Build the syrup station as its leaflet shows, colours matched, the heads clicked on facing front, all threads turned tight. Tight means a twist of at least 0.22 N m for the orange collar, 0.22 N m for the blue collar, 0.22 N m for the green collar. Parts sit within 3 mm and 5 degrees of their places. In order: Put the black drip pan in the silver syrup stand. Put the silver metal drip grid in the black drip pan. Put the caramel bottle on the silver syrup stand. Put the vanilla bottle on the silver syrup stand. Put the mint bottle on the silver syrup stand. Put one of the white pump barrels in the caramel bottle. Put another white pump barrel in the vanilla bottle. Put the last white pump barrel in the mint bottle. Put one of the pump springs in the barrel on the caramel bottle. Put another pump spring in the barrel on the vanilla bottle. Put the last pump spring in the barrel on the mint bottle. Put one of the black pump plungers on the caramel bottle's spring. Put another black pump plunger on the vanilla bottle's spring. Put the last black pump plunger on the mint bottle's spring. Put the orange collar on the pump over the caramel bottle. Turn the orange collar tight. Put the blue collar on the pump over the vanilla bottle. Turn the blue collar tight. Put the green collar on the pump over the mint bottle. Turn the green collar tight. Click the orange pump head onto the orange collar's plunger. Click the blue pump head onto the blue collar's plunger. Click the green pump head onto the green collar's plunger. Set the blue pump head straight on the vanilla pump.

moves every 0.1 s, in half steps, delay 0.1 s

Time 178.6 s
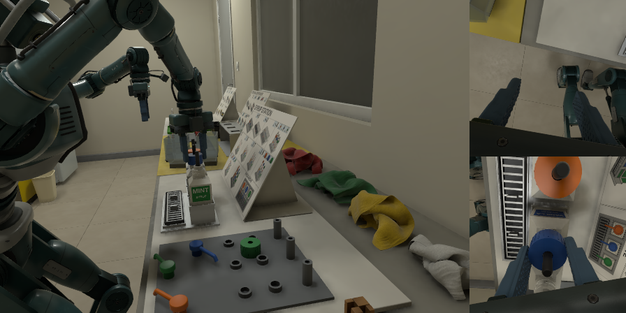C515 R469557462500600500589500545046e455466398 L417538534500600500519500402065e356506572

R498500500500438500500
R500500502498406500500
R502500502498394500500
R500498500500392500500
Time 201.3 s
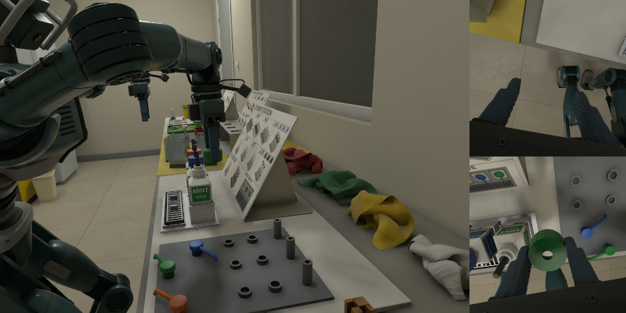C515 R483544428500600500537500407041e462489357 L417538534500600500519500402065e356506572

R456476567500426500500
R465490551500448502500
R481498527500474502500
R494500508
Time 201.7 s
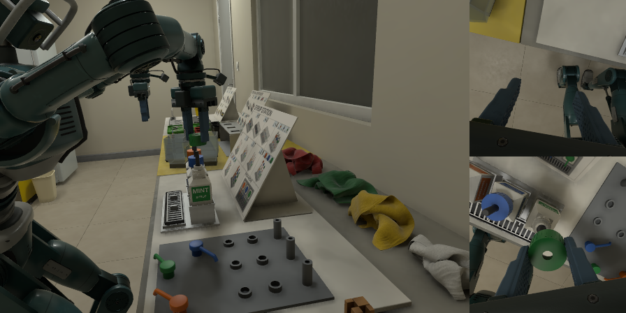C515 R474539442500600500581500441041e465486368 L417538534500600500519500402065e356506572

hold
hold
hold
hold
hold
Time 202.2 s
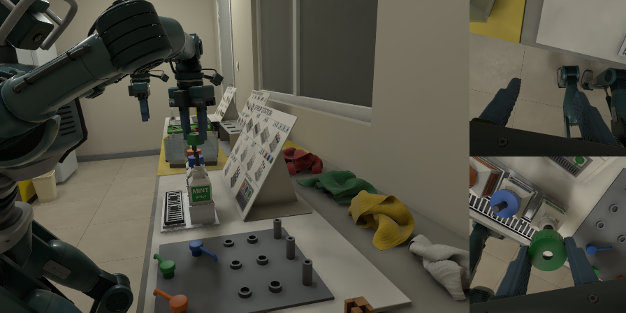C515 R473539443500600500583500444041e465486369 L417538534500600500519500402065e356506572

hold
R502502500
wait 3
R498516498
R496534498
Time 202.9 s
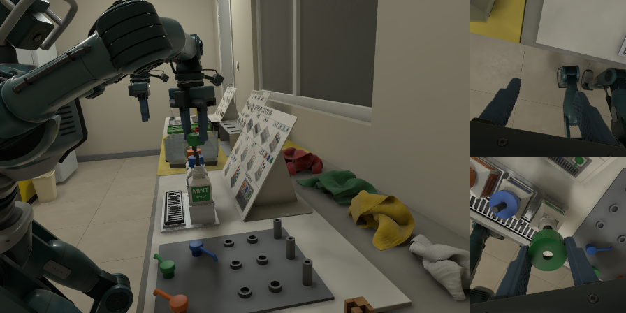C515 R473539443500600500583500444041e465487369 L417538534500600500519500402065e356506572

R498546498
R498548500500498500500
R498546500e504512498
R500540500
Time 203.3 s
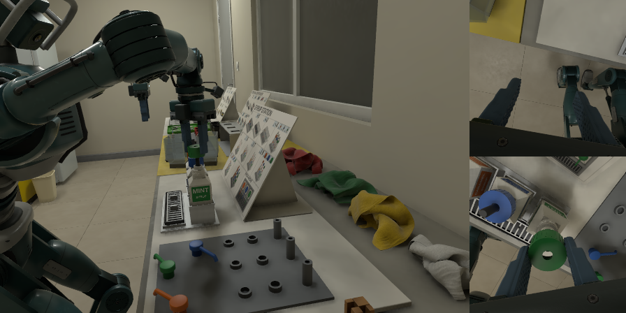C515 R473548442500600500583500444041e467491369 L417538534500600500519500402065e356506572

R500532500
R500528500
R500516500
hold
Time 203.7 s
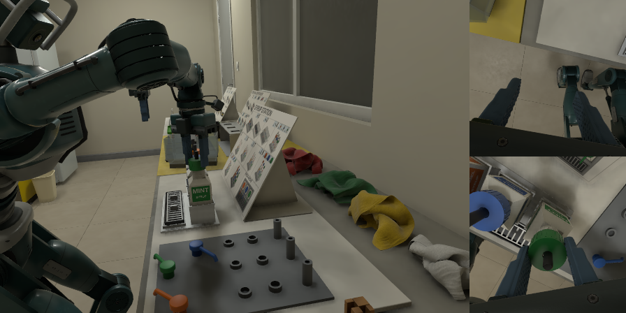C515 R473556442500600500583500444041e468493369 L417538534500600500519500402065e356506572

R500502500
hold
R500502500500502500500
R500502500500512500500
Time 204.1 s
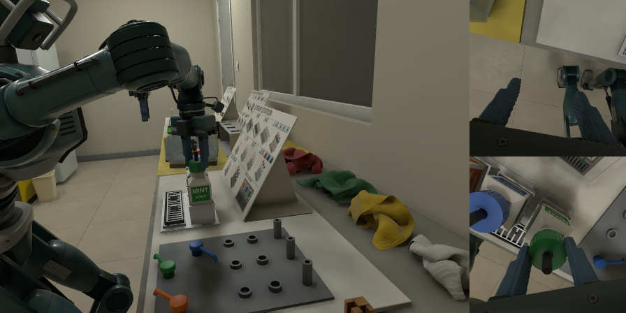C515 R473556442500600500583500444041e468493369 L417538534500600500519500402065e356506572

R500502500500528498500
R500502500502562498500
R500502500502596500500e496486502
R500504500500610500500
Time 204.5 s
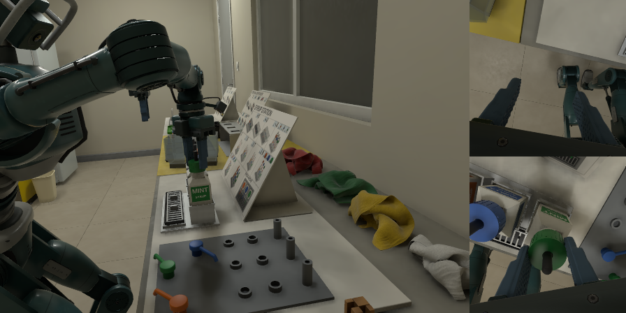C515 R473556442500600500567500425041e468493369 L417538534500600500519500402065e356506572

R500502500500612500500
R500502500500612500500e496484504
R500504498500612500500
R500504498500612500500
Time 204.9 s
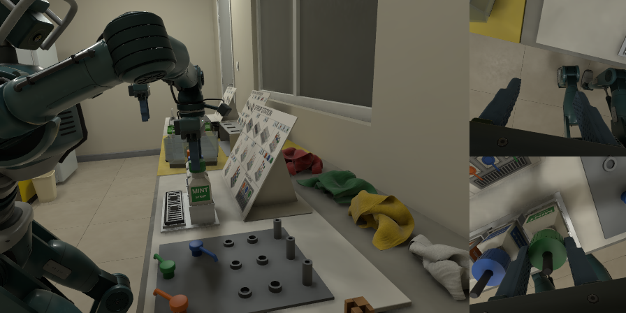C515 R473556442500600500489500401041e467489369 L417538534500600500519500402065e356506572

R500504498500614500500e494480506
R500504498500612500500
R498502498500612500500
R498502498500612500500e494480508
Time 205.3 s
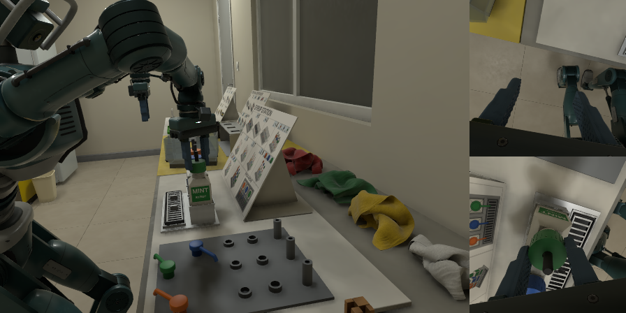C515 R473556442500600501418501443041e465486370 L417538534500600500519500402065e356506572

R498504498500612500500
R500504498500612502500
R500504498500612502500e492478510
R498504498500612500500
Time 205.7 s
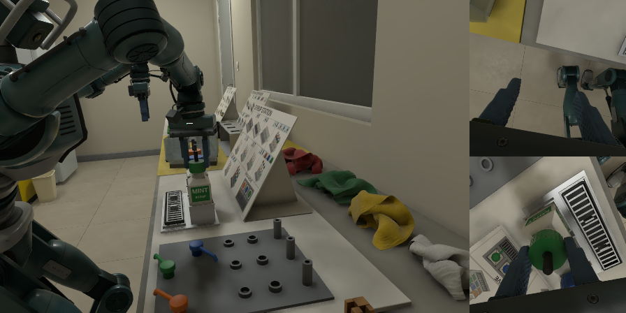C515 R473556442501600501403501524041e464482371 L417538534500600500519500402065e356506572

R498504498500612500500
R498504498500614502500e490476512
R498504498500614502500
R498504498500612500500e498496504
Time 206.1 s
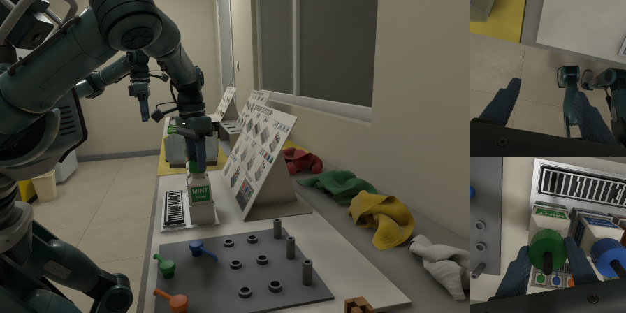C515 R473557442501600500455500589041e462477373 L417538534500600500519500402065e356506572

R498504498500612500500
R498504498502612500500e502504500
R498504500500612500500
R500504500500612500500e504504500
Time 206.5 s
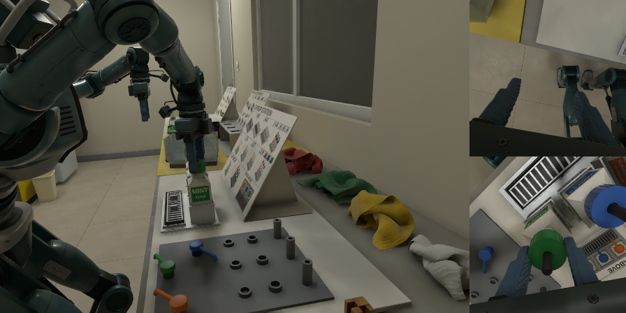C515 R473557442501600500537499593041e461475374 L417538534500600500519500402065e356506572

R500504500502608500500
R500504498502580500500
R500504500500548500510
R500504500498512500509
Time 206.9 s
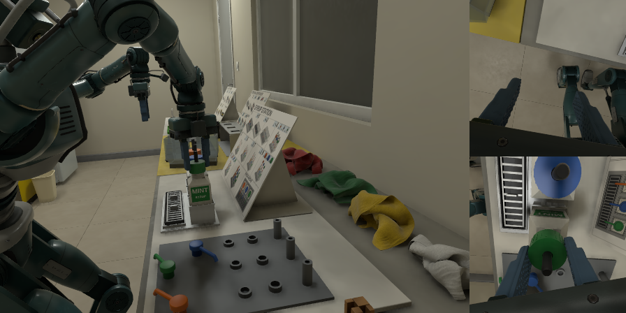C515 R473557442500600500590499543041e461475374 L417538534500600500519500402065e356506572

R500502500500478500500
R500498500500438500500
R500498500500406500500
R500500502500390500500
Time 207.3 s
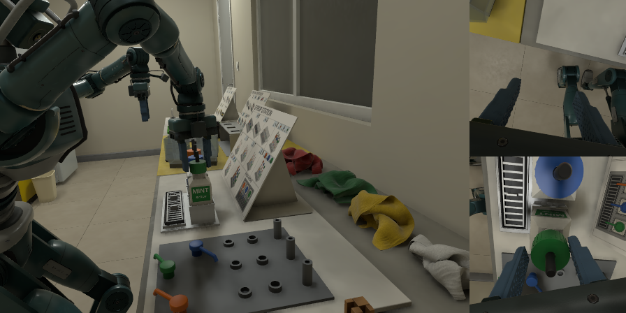C515 R473557442500600500583500556050e462476374 L417538534500600500519500402065e356506572

R500500502498388500500
R500500500498388500500
R500500500498388500500e506518494
R500500500498388500500
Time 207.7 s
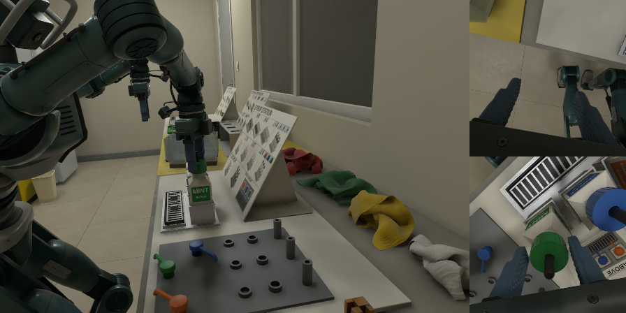C515 R473557442500600500514500599050e464482372 L417538534500600500519500402065e356506572

R500500502500388500500
R502500500500388502500
R500500500498388500500e506516496
R500500500498388500500
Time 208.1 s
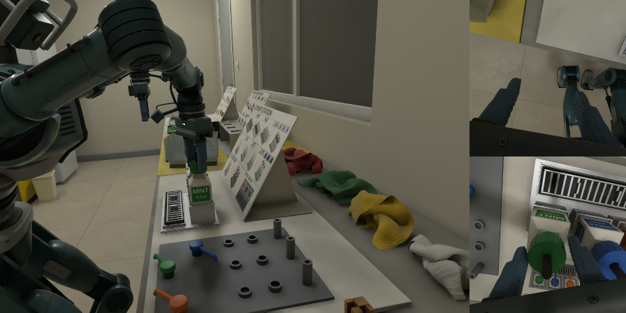C515 R473557442500600500435500576050e466486370 L417538534500600500519500402065e356506572

R500500500498388500500
R500500500500388500500e504514496
R500500500500388500500
R500500502498388500500
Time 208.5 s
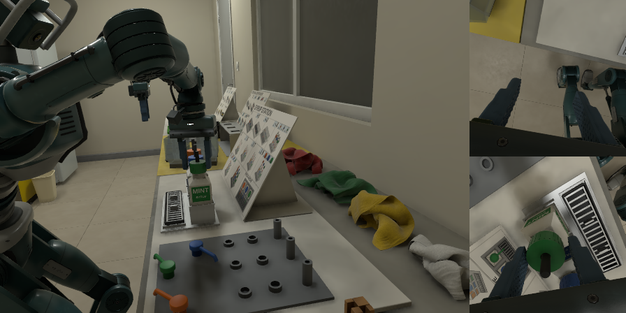C515 R473557442500600500400500501050e467489369 L417538534500600500519500402065e356506572

R500502500498388500500
R500500500498388500500e502510498
R500500500498388500500
R500500502498388500500
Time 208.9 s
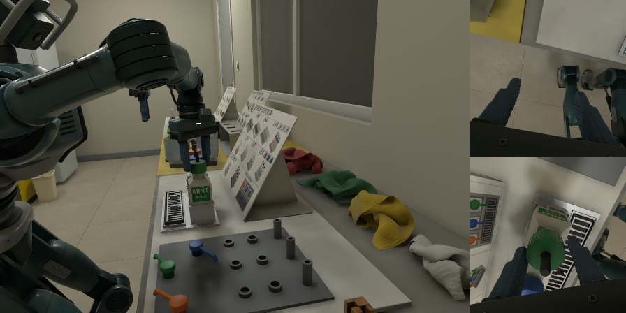C515 R473557442501600500433500425050e468493369 L417538534500600500519500402065e356506572

R500500500498388500500
R500500500498388500500e502508498
R500500500498388500500
R500500500498388500500
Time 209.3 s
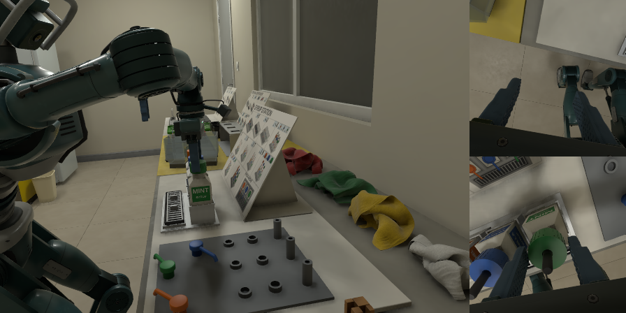C515 R473557442501600500512500401050e468495369 L417538534500600500519500402065e356506572

R500500500498394502500
R500500500498420502500
R500500500500450500500e500500500
R500500500500476500500
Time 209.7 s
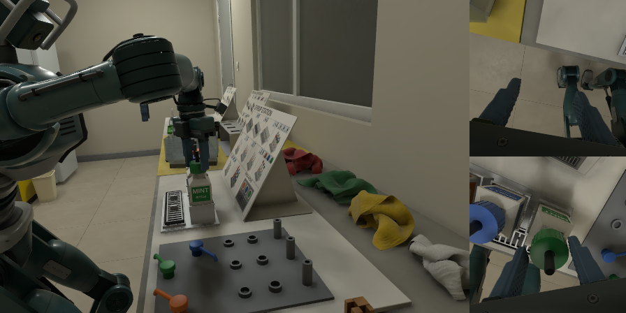C515 R473557442500600499577500436050e469498368 L417538534500600500519500402065e356506572

R500500500500494500500
hold
hold
R500500500500512500486
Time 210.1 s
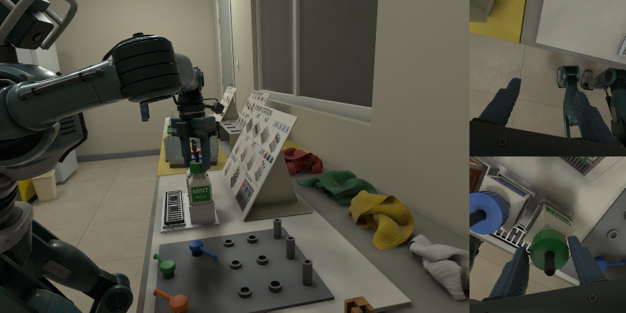C515 R473557442500600500583500444050e469498368 L417538534500600500519500402065e356506572

R500500500500530500500
R500500500502564500500
R500500500502594500500e496486498
R500500500502608500500
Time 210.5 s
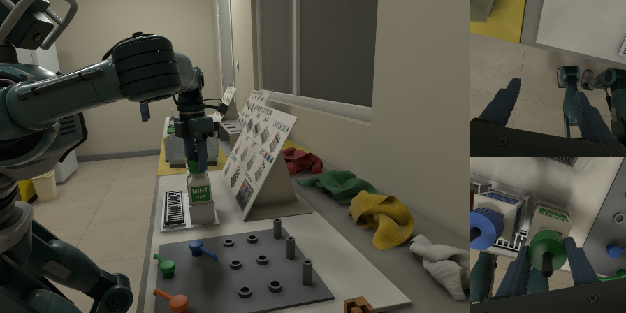C515 R473557442500600500558500419040e469498368 L417538534500600500519500402065e356506572

R500500500500612500494
R500500500500614500500
R500500500502612500500e496484502
R498500500502612500500
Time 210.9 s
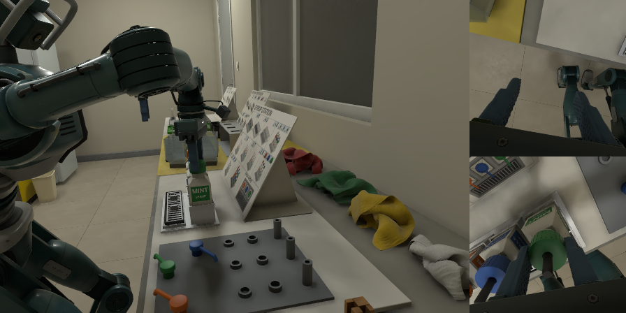C515 R473557442500600500478500403040e468495369 L417538534500600500519500402065e356506572

R498500500500612500500
R500500500500612500500e498488504
R500500498502612502500
R498500498502612500500e494482502
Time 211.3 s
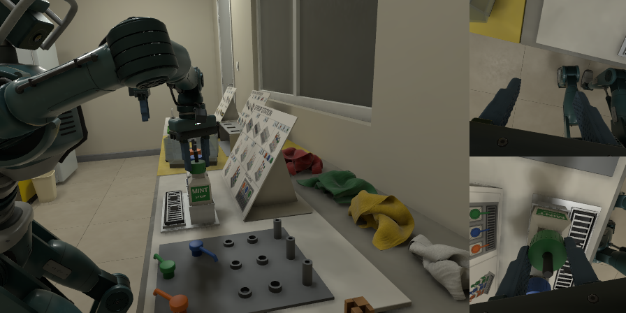C515 R473557442501600500412501452040e467492369 L417538534500600500519500402065e356506572

R498502500500612500500
R498500500500612502500
R500500500502614502500e496484506
R500502498502614500500
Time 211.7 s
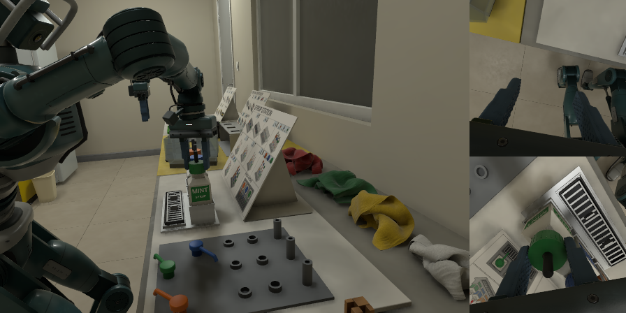C515 R473557442501600500406501534040e466489370 L417538534500600500519500402065e356506572

R498500500502612500500
R498500500502612500500e494482506
R500502500500612502500
R500502500502612502500e492478508
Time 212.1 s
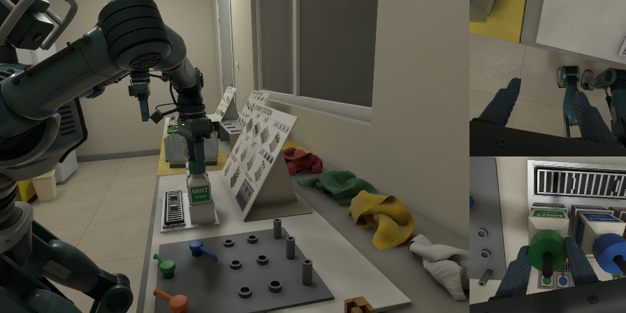C515 R473557442501600500464500593040e465485371 L417538534500600500519500402065e356506572

R500502498502612500500
R498502498500612500500
R498502500500612500500
R500502500500612500500e490476512
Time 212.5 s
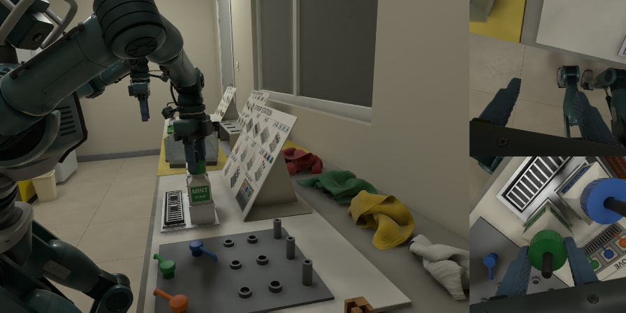C515 R473558442501600500547500588040e464480372 L417538534500600500519500402065e356506572

R500502498500606500500
R500502498500580500500
R500502498500548500510
R500502498500512500500
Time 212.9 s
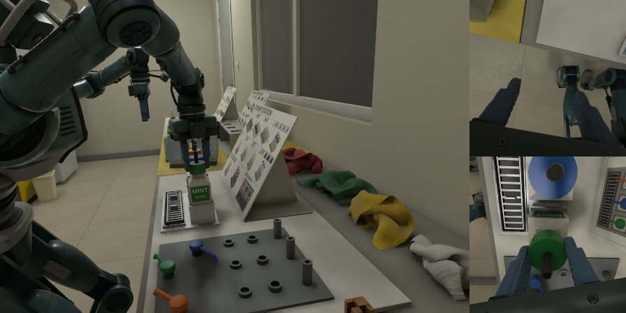C515 R473558442500600500592500539040e462476374 L417538534500600500519500402065e356506572

R500500500498480500500
R500498502498438500500
R500500502500404500500
R500500500500390500500e508518490
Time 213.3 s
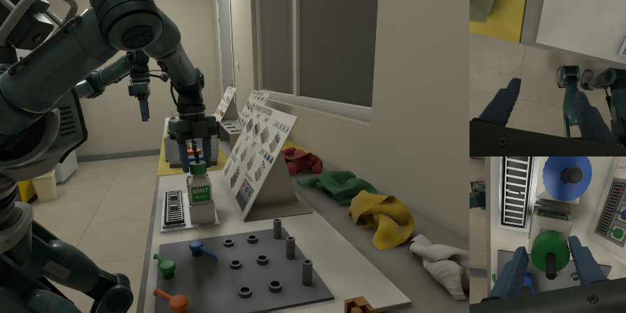C515 R473558442500600500577500563050e462477374 L417538534500600500519500402065e356506572

R500500500498388500500
R500500500498388500500
R500500500498388500500
R502500500500388500500
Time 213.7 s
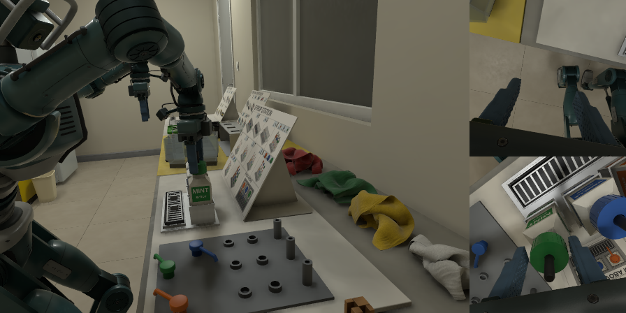C515 R473558442500600500504500600050e464482372 L417538534500600500519500402065e356506572

R500500500500388500500e506518496
R500500500498388500500
R500500502498388500500
R500500500500390500500
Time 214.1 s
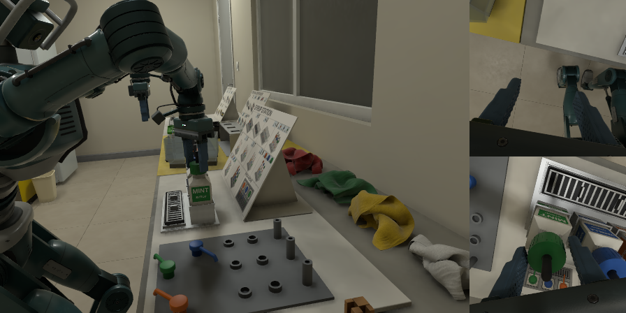C515 R473558442500600500427501568050e466486370 L417538534500600500519500402065e356506572

R500500500500388500500e502510496
R500500500498388500500
R500500500498388500500
R500500500498388500500
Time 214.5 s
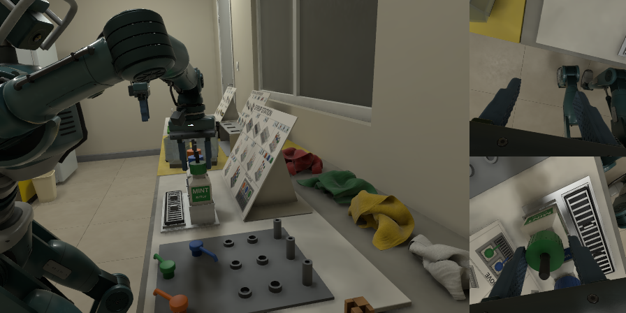C515 R473558442501600500400501491050e467489370 L417538534500600500519500402065e356506572

R500500500498388500500
R500500502498388500500e502508496
R500500500498388500500
R500500500498388500500
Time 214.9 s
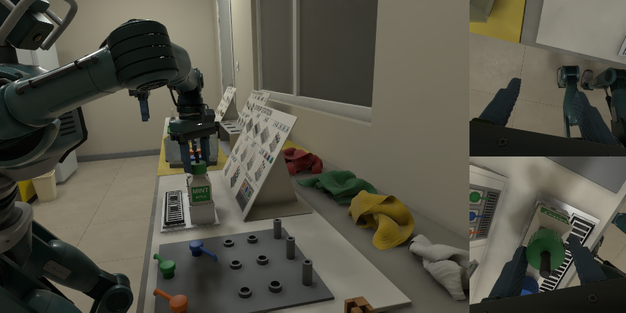C515 R473558442501600500441500419050e468493369 L417538534500600500519500402065e356506572

R500500500498388502500
R500500500500388502500
R500500500500388500500e502510498
R500500500498388500500
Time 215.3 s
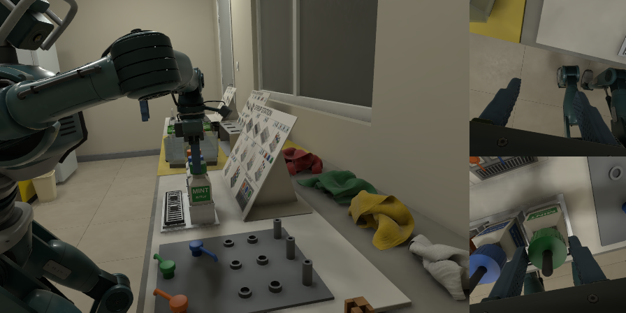C515 R473558442500600500522500403050e468496368 L417538534500600500519500402065e356506572

R500500502498394500500
R500500500500420500500
R500500498500450500500
R500500500500476500500
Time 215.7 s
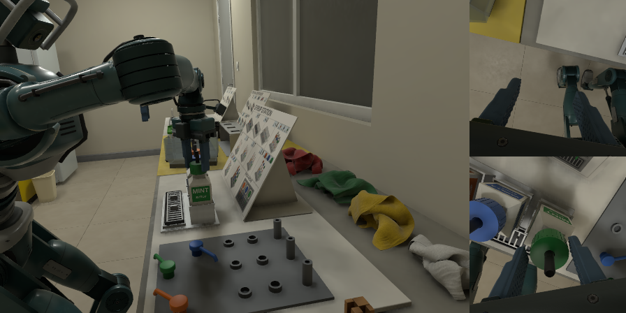C515 R473558442500600500579500439050e469499368 L417538534500600500519500402065e356506572

hold
hold
hold
R500500500500512500485e498490502
R500500500500530500500
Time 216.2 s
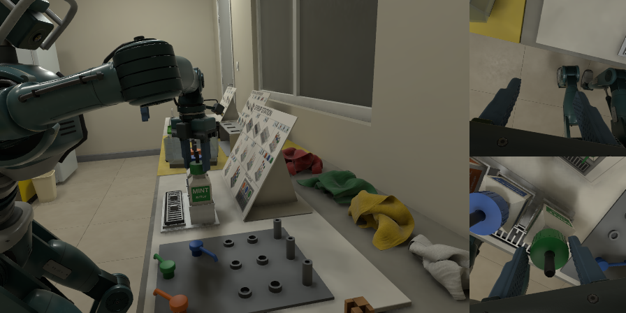C515 R473558442500600500583500444050e469499368 L417538534500600500519500402065e356506572

R500500500500564500500
R500502500500594500500
R500502500500608500500e498488502
R500502500502612500494
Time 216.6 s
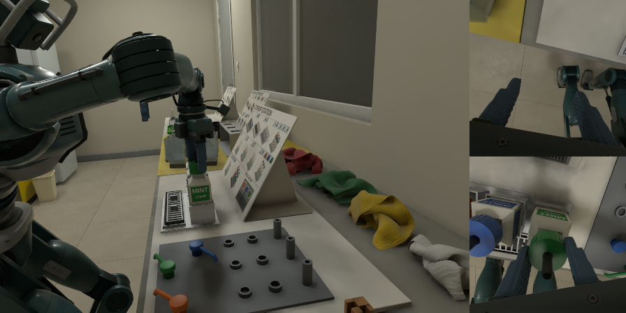C515 R473558442500600500550500413041e469497369 L417538534500600500519500402065e356506572

R498502500502612500500
R498500500500612500500e498488502
R498502500500612500500
R500502498502612502500e496484502
